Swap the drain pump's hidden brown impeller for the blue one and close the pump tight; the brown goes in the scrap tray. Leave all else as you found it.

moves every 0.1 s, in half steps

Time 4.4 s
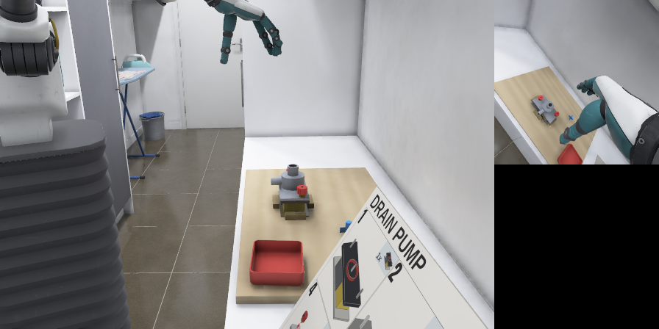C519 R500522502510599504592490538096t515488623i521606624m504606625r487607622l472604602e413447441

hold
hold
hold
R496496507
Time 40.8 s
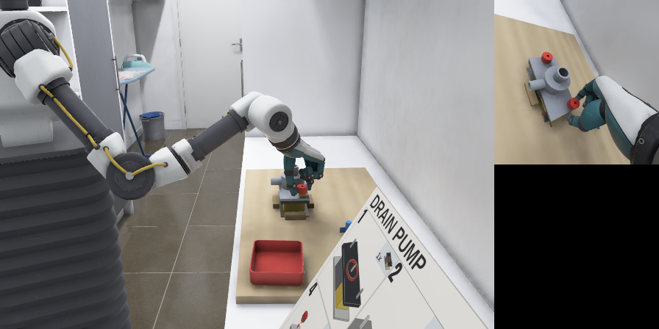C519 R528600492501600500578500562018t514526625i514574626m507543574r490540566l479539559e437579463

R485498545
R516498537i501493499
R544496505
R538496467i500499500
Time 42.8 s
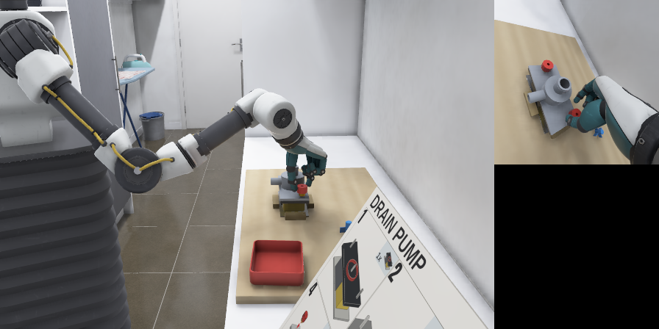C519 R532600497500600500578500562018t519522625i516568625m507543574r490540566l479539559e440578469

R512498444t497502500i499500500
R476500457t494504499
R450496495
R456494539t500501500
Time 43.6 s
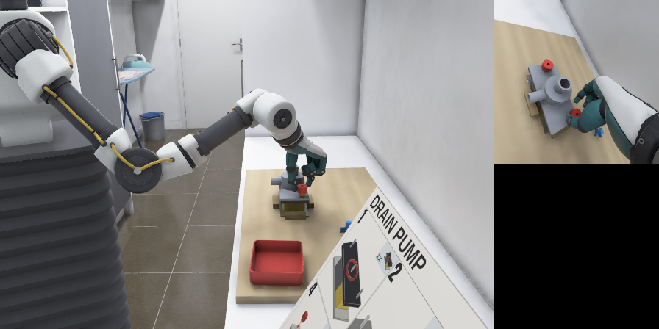C519 R532600497500600500578500562018t519522625i515568625m507543574r490540566l479539559e439578469

R512496444
R476498457t495504500
R451496497
R456496539
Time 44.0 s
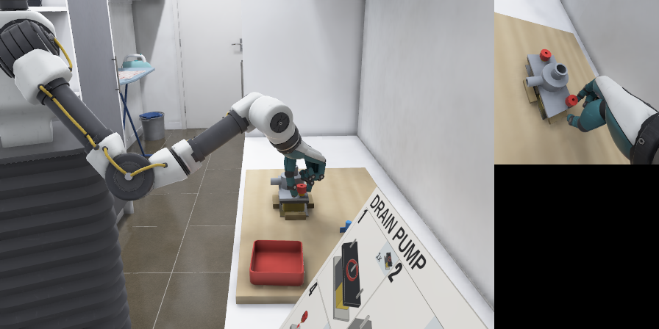C519 R528600490501600500579499562017t515526624i514573626m507543574r490540566l479539559e437578461

R481496560
R516500545
R544496507i501496499
R539496465t500499500i500499500
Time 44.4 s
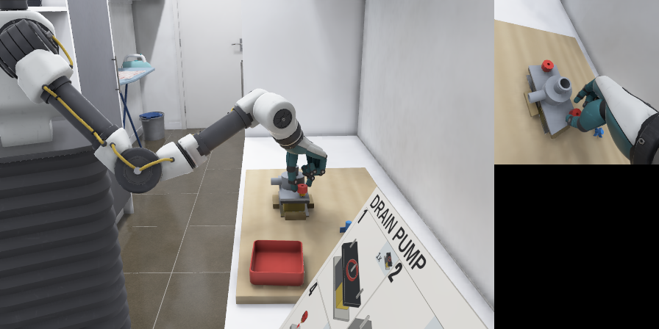C519 R532600497500600500578500562018t519523625i515568625m507543574r490540566l479539559e440578469

R512496444t498502499
R477498459t495504499
R451496497
R456496539
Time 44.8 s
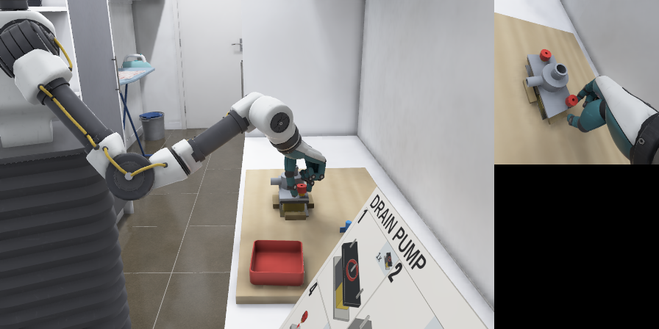C519 R528600490501600500578499562017t515526624i514572626m507543574r490540566l479539559e437578461

R481496558
R516500545
R543496510i501496499
R526496483t500499500i500499499
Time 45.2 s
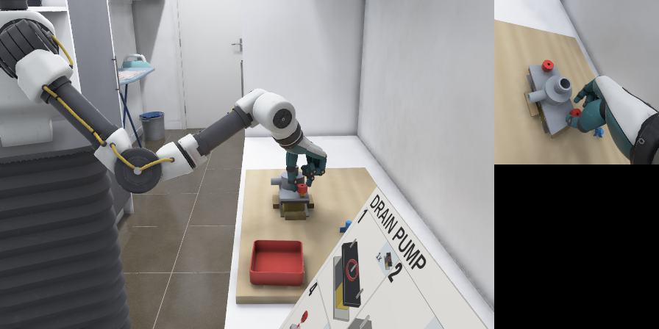C519 R532600497500600500578500562018t518522625i515568625m507543574r490540566l479539559e439578469

R494496475t498502500
R483498480t496504499i500501500
Rt497503500
Rt500501500
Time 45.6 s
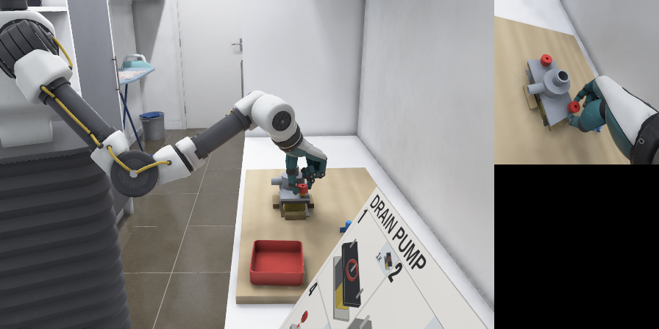C519 R530600494500600500578500562015t514526624i515568625m507543574r490540566l479539559e438578466

hold
hold
hold
R497496499500498500500t500505500i500497500
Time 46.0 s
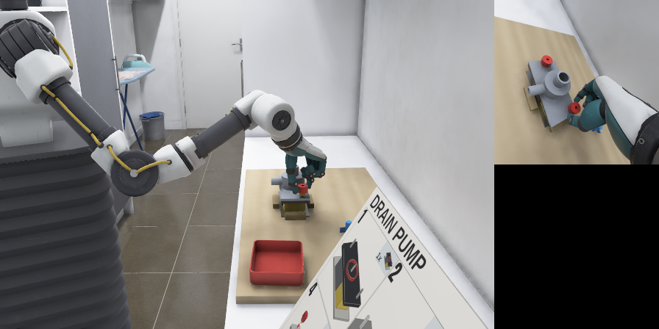C519 R530600494500600500578500562015t515526624i515568625m507543574r490540566l479539559e438578466

R499496498500496500500
R500496500500494500500t500505500i500497500
R498496501500494500500t500504500i500501500
R498496501500492500500t500505498i500496499
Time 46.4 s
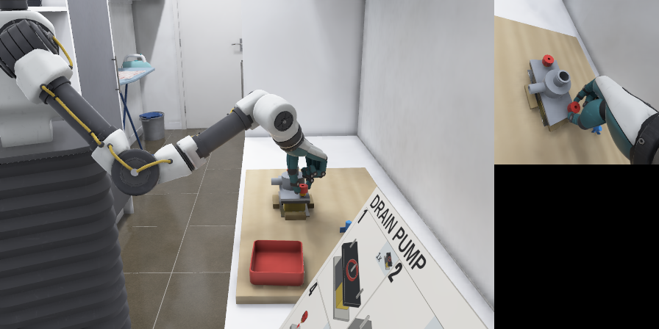C519 R530600494500600500576500565010t515530625i515567625m507543574r490540566l479539559e439578465

R498496501500488500500t501510497i501490498m500500497r500500497l500501498
R498496501500468500500t501515495i502485496l501500497
R498494501500452500500m500500497r500500497l501500497
R498492501500462500500t501515495i502486496m500500497r500500497l501500498
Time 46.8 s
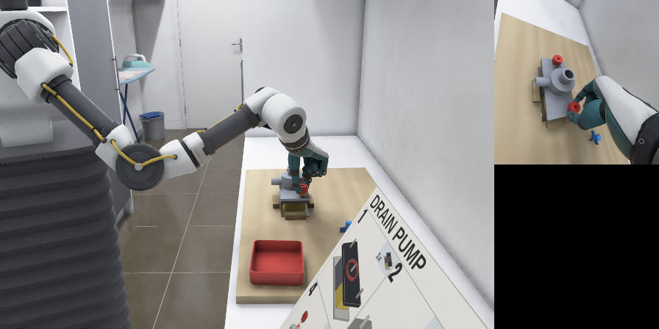C519 R530600494499600500558500581007t516532624i516565625m507543570r491540563l479539556e442574464

R497490503m500500497r500500497l500500498
Rt500515496m500500497r500500497l500500498
Rm500500497r500500497l500500498
hold
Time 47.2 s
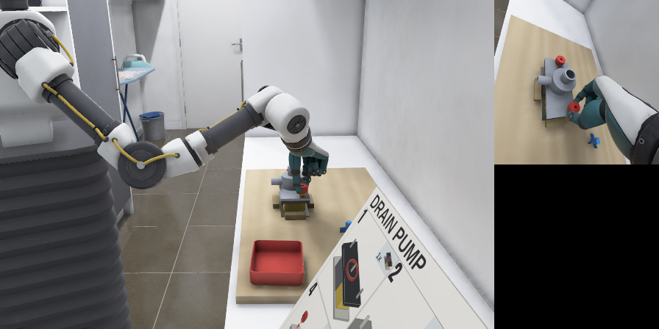C519 R530600494499600500556501583007t516532624i515565625m507543566r491539559l479539554e443573464

Rm500500497r499501498l500501498
hold
R498494501
R498496501t499515495m500501499r500501499l500501499
R496498501
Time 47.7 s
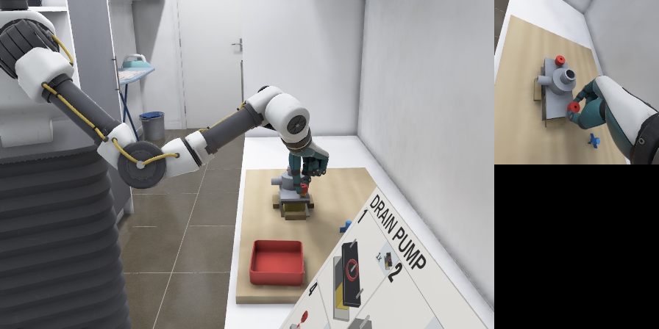C519 R530600494499600500556500583008t516532624i515565625m507544564r490541557l478541552e443573464

hold
R496496501500498500500m500501499r500501499l500501499
hold
hold
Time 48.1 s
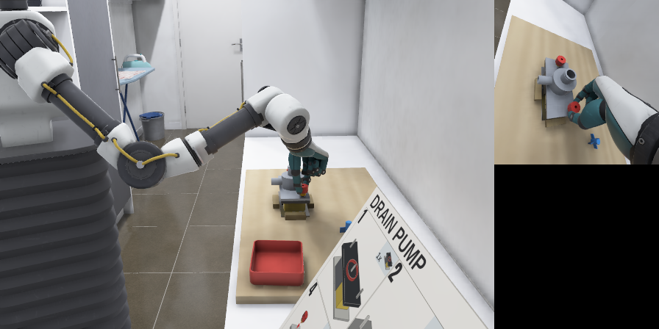C519 R530600494499600500555500583008t515532624i515565625m507545562r490543556l478542551e443573464

Rr500502499
hold
R499496503
hold
R497496503
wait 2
R497496503499498498500t500507498i501493498
R497496503499502498500t500501500i500500501
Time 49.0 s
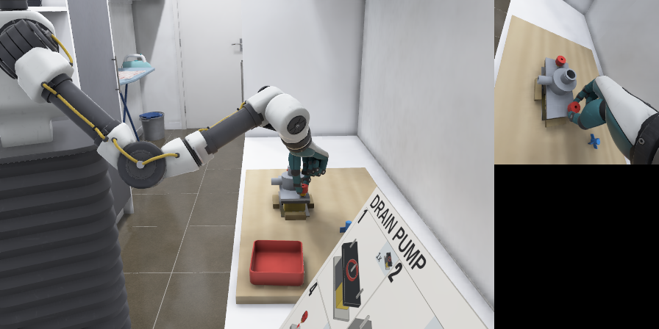C519 R530600494500600500555500584008t515531624i515565625m507545562r490543555l478542550e443573464

R497496503500534500500t500498500i500502500
R498496501500564500500t500497500i500504500
R503496495500552500500
R503496489500524500500
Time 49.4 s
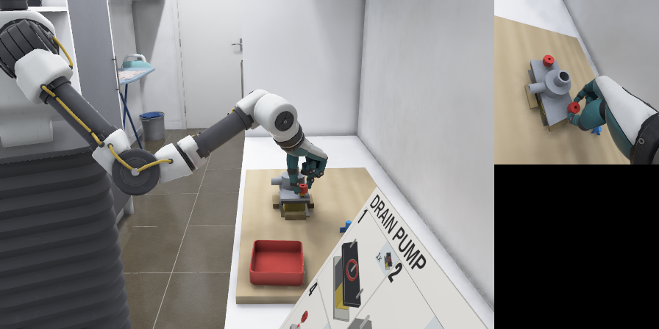C519 R531600494500600500577500564014t515528625i515569625m507545562r490543555l478542550e439578465

R488496487t500498500i500499500m500500501
R469498495m500499505r500499502l500499501
R471498522t500498500m500499506r500498506l501498505
R485498545m500499505r500498506
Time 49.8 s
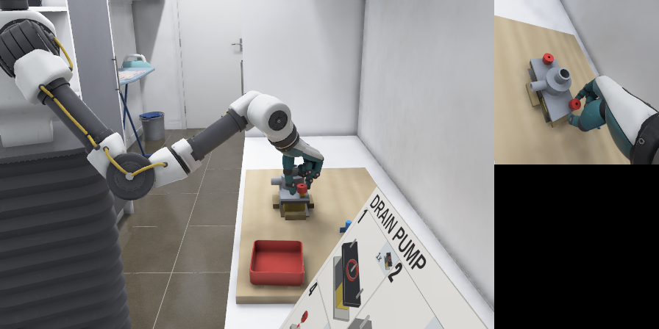C519 R528600493500600500579500562017t515526625i514573626m507544567r490542558l478541552e437579464

R517498534i501493499m500499503
R544496505i500498500m499500502r500500502l500500502
R538496467m499500502r500500502l500499502
R512496446i500501500m500500502l500499503
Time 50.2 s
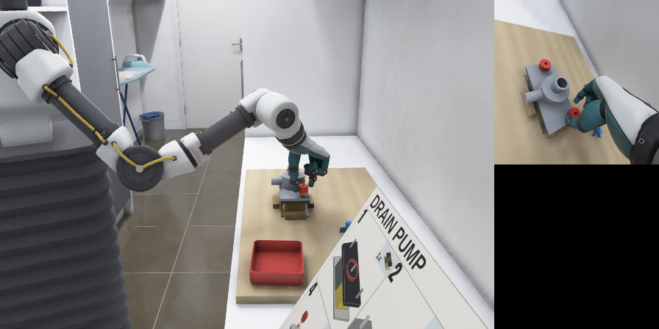C519 R533600495499600500578501562020t518520625i515568626m506544570r490541563l479540557e441576468

R475498462t497506499m500500502r500500502l500500502
R449498499m500500502
R455496537t500501500m500500502r500500502l500500501
R482496556m500500502r500499501
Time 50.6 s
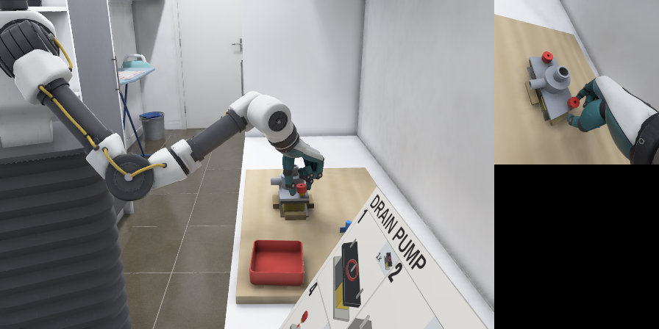C519 R528600492500600500578500562018t515526624i514575626m506543573r490541565l478540559e436579463

R518498543i501492499
R546496507
R539496465i500499500r500500501
R512498444
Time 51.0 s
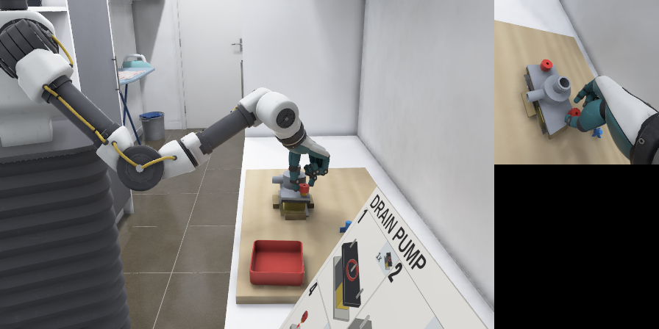C519 R533600495499600500578501562018t518522625i515568625m506543574r490540566l478539559e441576468

R475500462t496504499
R449496499
R455494537
R480496557t500499500
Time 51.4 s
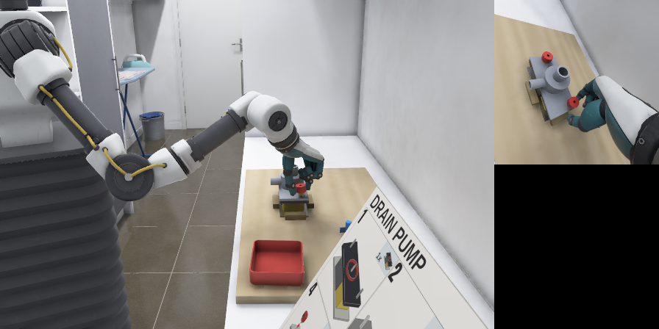C519 R527600492500600500578500562017t514526624i514574626m506543574r490540566l478539559e436579463

R519498540i501493499
R545496509
R528496483i500499500
R494498475
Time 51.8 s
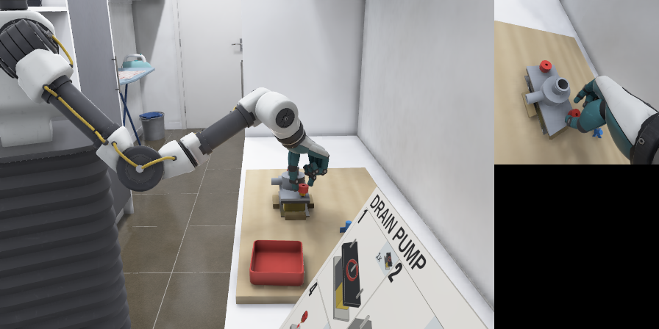C519 R532600497499600500578501562019t518521625i515568625m506543574r490540566l478539559e441577469

R483500480t497505499i500501500
Rt499504500
Rt500501500
hold
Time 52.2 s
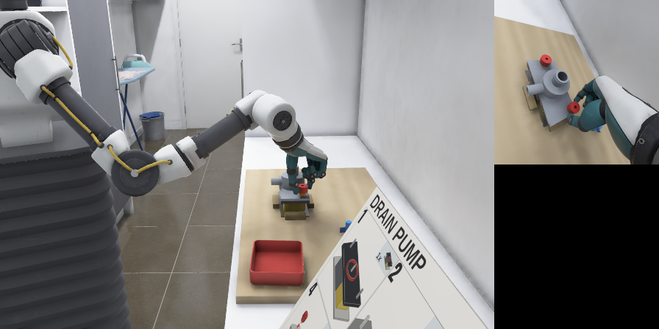C519 R530600494500600500578500562015t515526624i515569625m506543574r490540566l478539559e439578466

hold
R496496501499498498500t500505500i500496500
R496496499499496498500
R496496501500494500500t500505500i500495500
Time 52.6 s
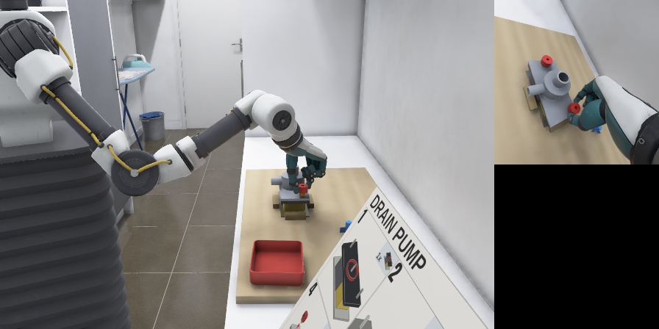C519 R530600494500600500578500563011t515529625i515566625m506543574r490540566l478539559e439578466

R496496501500494500500t500499500i500495500
R496496501500492500500t500504499i500496499r500500499
R496496501500486500500t501510497i501491497m500500498r500500497l501500498
R498496501500468500500t501517495i502487495m500500497
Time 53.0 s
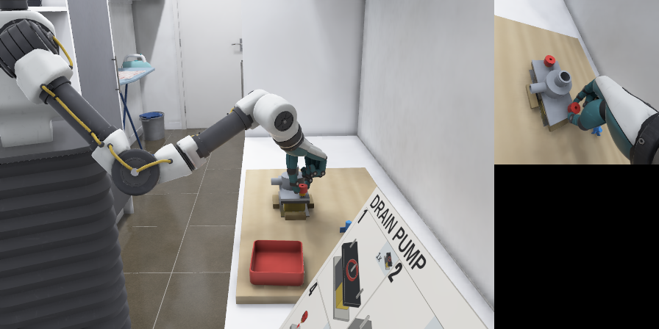C519 R530600494500600500573500568009t515530624i515564625m506543573r490540565l479539559e439577465

R498496501500452500500i502486495m500500497r500500497l501501497
R498492501500462500500i502486496m500500497r500500497
Rm500500497l500500498
R496492501m500500497r500500497l500500498
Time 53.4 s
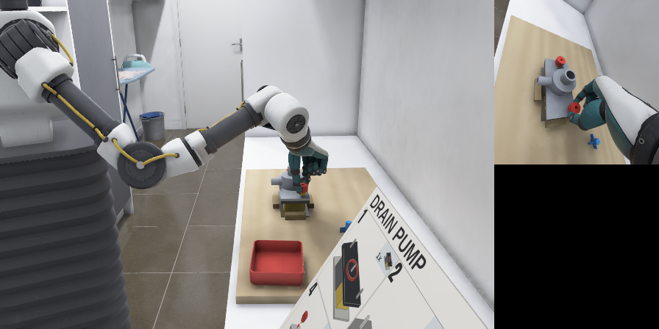C519 R530600494500600500555500583008t515531624i515564625m507544569r491540561l479540556e443573464

Rm500500497l500500498
Rm500500497r500500497l500501498
hold
Rm500500497r499501498l500501498
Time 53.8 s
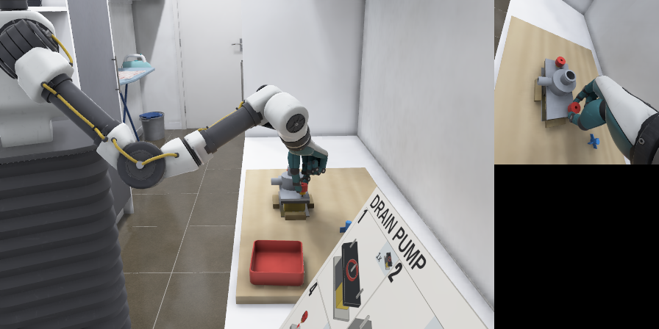C519 R530600494500600500556500583008t515531624i515564625m507544566r491540558l479541553e443573464

R498486501
R497472497
R493470479m500501499r500501499l500501499
R489488451
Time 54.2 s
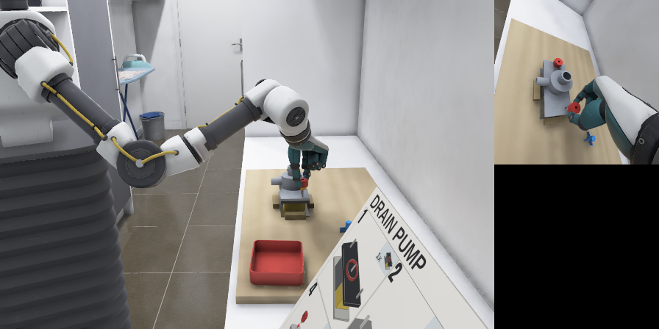C519 R530596491500600500556500583008t515531624i515564625m507544563r490541557l478542551e444572462

R484508429502498499500
R483522419r500502499
R484536423
R487550433
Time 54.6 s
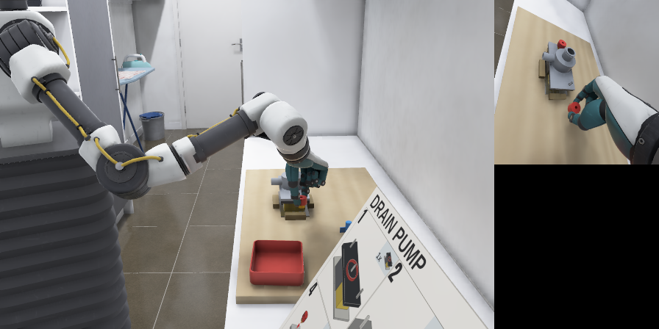C519 R527602475500600501555499584008t515531624i515564625m507545563r490543556l478542551e439571448

R489554451
R494552473
R495542491500500500500
R498530501
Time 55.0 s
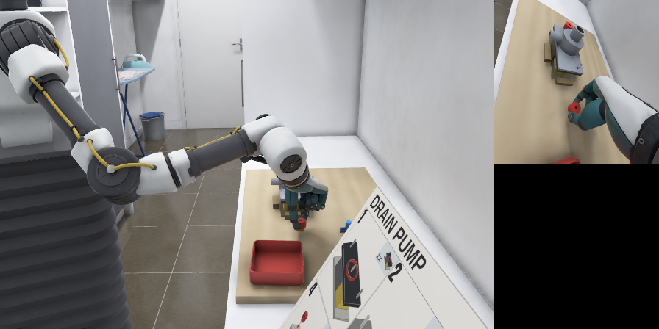C519 R526612470500600501555499584008t515531624i515564625m507545563r490543556l478542551e436571444

R499516503
R498504501
hold
R496498501
hold
Rt501511497i502489497
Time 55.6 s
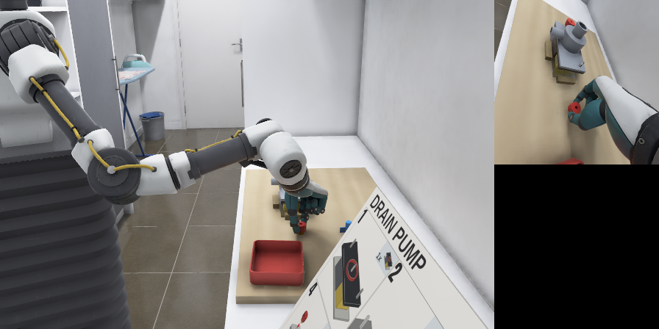C519 R526614470500600501555499584008t515531624i515564625m507545563r490543556l478542551e436572445

R498498501500498500500t500504499i500496499
R498498501500496500500t500499500i500501500
R498496501t500497500i500503500
R496492501t500495500i500505500
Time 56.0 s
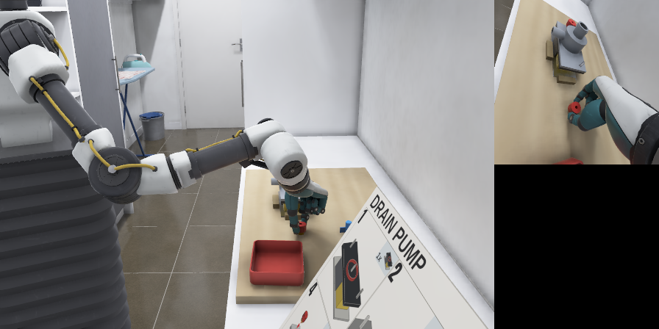C519 R526614470500600501554499584012t515528624i515567625m507545563r490543556l478542551e436572445

R498476501t500488500i500511500m500499505r500498504l501498503
R497460505500502500500t500490500i500509500m500498507l500499503
R499450517500518500500i500505500m500499507r500498507l500499504
R498452534500536500500m499500506r500500504l500499502
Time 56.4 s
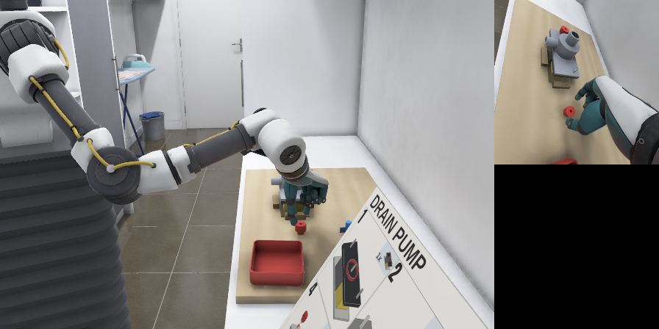C519 R526607472500600501560499580026t515518624i515576625m507543570r490541562l478541555e436571443

R496454556500552500500r500500504l500500502
R496456575500562500500l501499504
R500456586500568500500m500500501r500500502l501498503
R500458588498570501500r500500502l501499503
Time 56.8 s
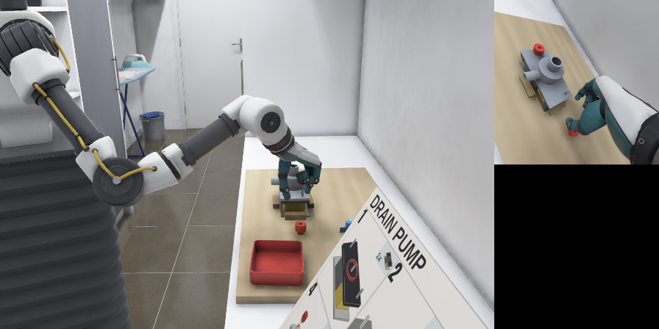C519 R526599486500600501588499547027t515518624i515576625m506543573r490541565l479539559e433579455

R501458590498570501500r500499501l500500501
R499458590498570501500r500499501
R499458590498570501500
R496460589498570501500
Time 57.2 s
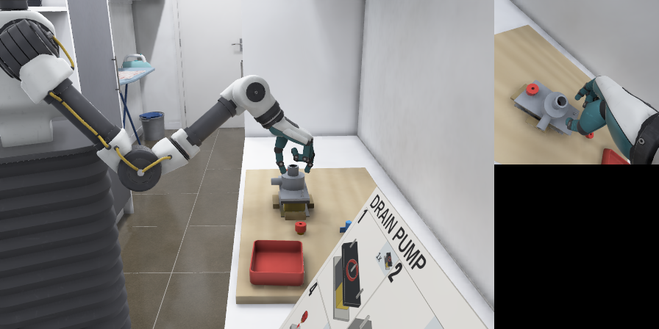C519 R527591504500600501600500499027t515518624i515576625m506543574r490540566l479539559e434582486

R498464587498568501500
R497470585498568501500
R498482574498568501500
R497498564498568501500
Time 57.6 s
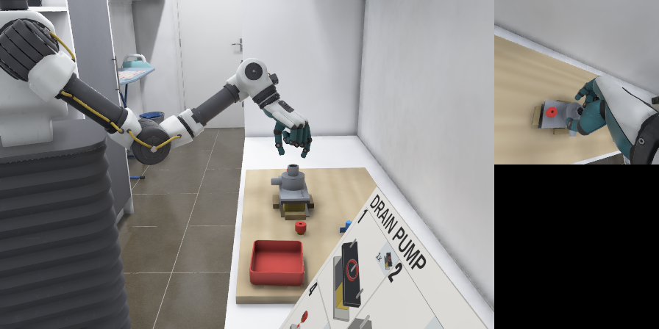C519 R527586520500600501588500453027t515518624i515576625m506543574r490540566l479539559e435574511

R498518547498566501500
R498534534500562500500
R498538520500550500500
R499532509500536500500
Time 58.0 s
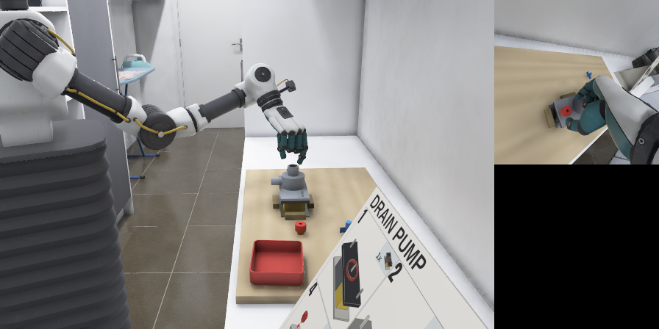C519 R527593526500600500563500423027t515518624i515576625m506543574r490540566l479539559e437567519

R498518501500518500500
hold
hold
hold
R497508503t500505500i500495500
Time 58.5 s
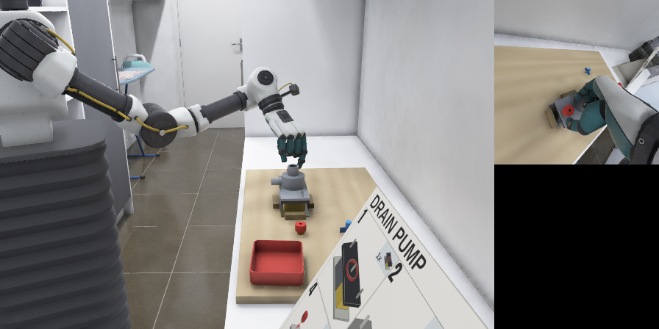C519 R527595526500600500559500420027t515518624i515576625m506543574r490540566l479539559e438566519

R497520503
R495524504i500495500
R496518501t500503500i500495500
R496512501t500503500i500495500
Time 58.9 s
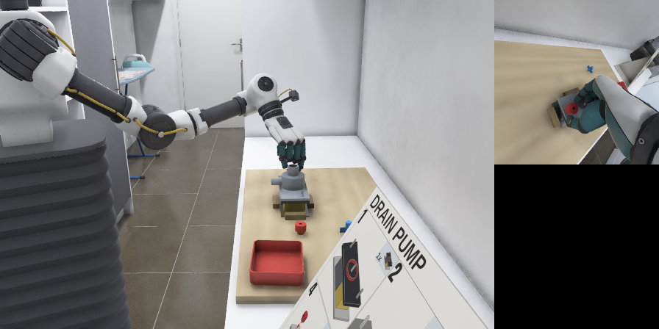C519 R527600526500600500560500420019t515523624i515570626m506543574r490540566l479539559e437567519

R496508501t500503500i500495500
R496502501500498500500t500503500i500495500
R498498501500496500500t500504500i500495500
R498498501500494500500i500499499
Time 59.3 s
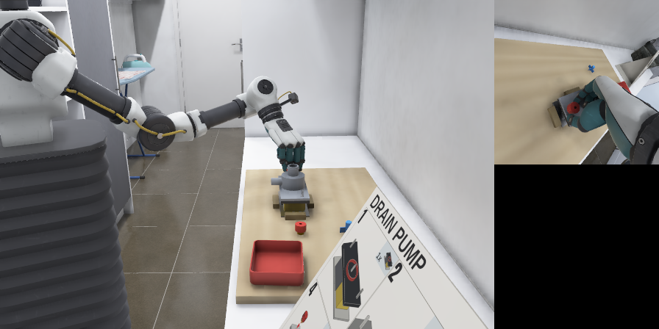C519 R527601526500600500561500420013t515526624i515566626m506543574r490540566l479539559e437568519

R497498503500494500500t500504500i500500499
R497496503499492498500t500504500
R497496503499486498500t500506498i501491498r500500499
R498496501500468500500t501513496i503482495m500500497r500500497l500500498
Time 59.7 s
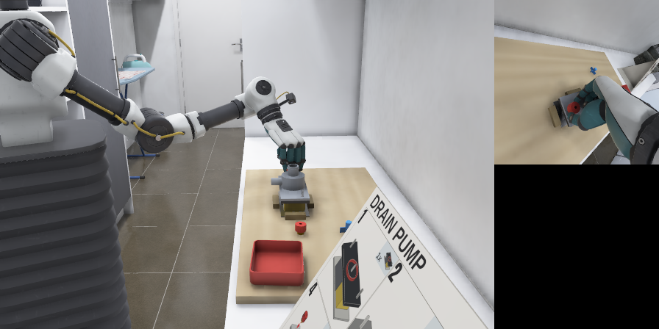C519 R526601526500600500566500424010t516530624i515566625m506543574r490540566l479539559e436569518

R498496501500444500500t502519493i504475492l501500497
R496496501500420500500m500500497r500500497
R496496501500402500500t501513496i502485495m500500497r500500497l501501497
R496496501500394500500t501515495i502483494m500500497r500500497
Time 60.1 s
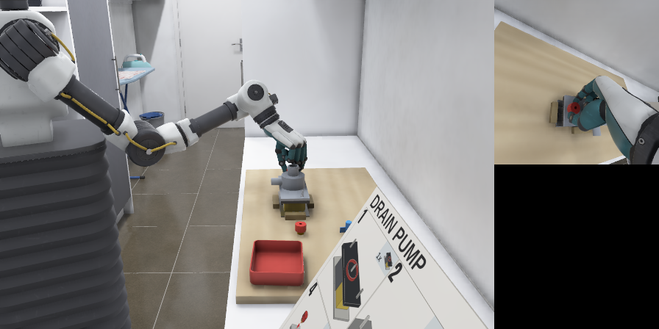C519 R527601526499600500594500466008t516530624i516564625m506543570r490540562l479539556e430577513

R496496501500390500500t501517495i502480493m500500497r500500497l500500498
R496496501502390499500t501520494i502478492m500500497r500500497l500500498
R496496501502396499500i503478492m500500497l500500498
R496496501502432499500t501520493m500500497r500501498l500501498
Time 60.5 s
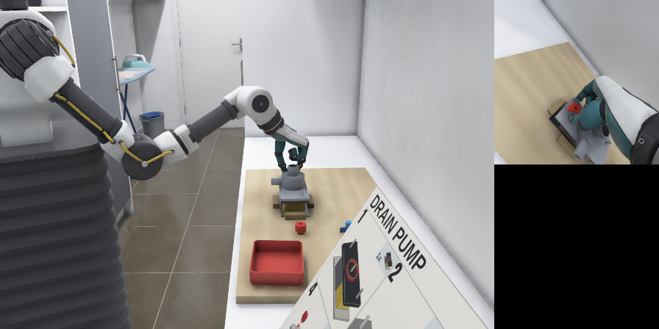C519 R527601526500600500592500540008t516530624i515563625m506543566r491540559l479540553e433581500

R496496501500472500500m500501498
R496496501
Rt500513496i502485495m500501498r499501499l500501499
Rt500507498i502491497
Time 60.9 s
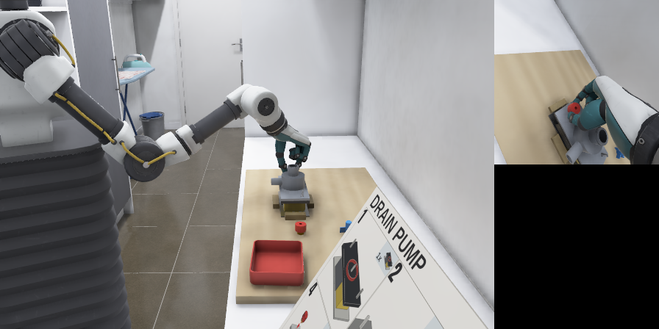C519 R527601526500600500586500551009t516530624i515564625m506544563r490541557l479541552e434581498

Rt500504499i501495499m500500499
R497496499500498500500t500501500i500499500m500500501r501499501l500499501
R499496496500502500500t500499500i500501500
R503496489500512500500t500497500i500502500
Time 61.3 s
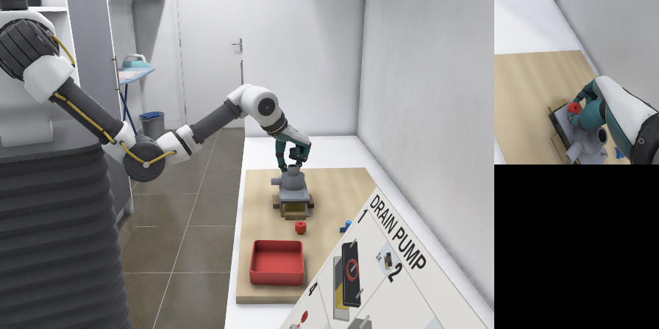C519 R527601526500600500586500551012t516528624i515566626m506545563r491540558l478541552e434581498

R493498485500516500500
R474498491t500499500
R469496514i500501500m500499504r500500502l500500502
R481498541
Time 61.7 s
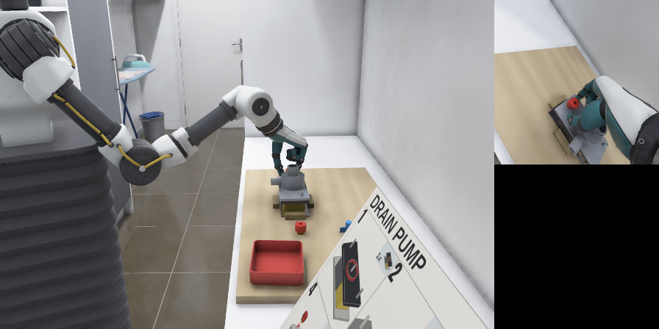C519 R524601525500600500590500544017t516526624i514573626m506544564r491540558l478540553e431583498

R507498544i501493499
R536496516500500500500i501493499l501499501
R541496477t499499500i500499499m500500502r499500502l500500502
R517498447i500501500m500500505l500500502
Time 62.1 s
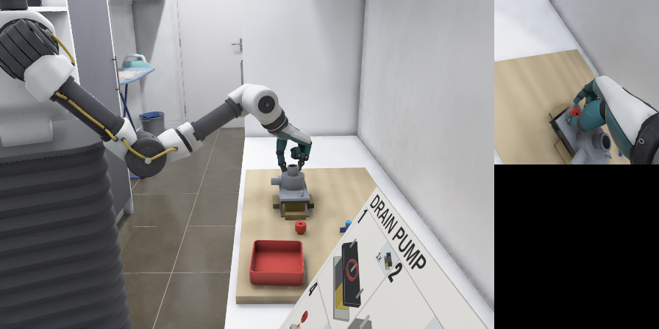C519 R529601529500600500590500544016t520523625i515567625m506543568r491540560l478540555e435579500

R485498450r500500502l500500502
R455496485t494505499m500500502r500500502
R454496527t499501500m500500502r500500502l500500502
R478496557r500500502
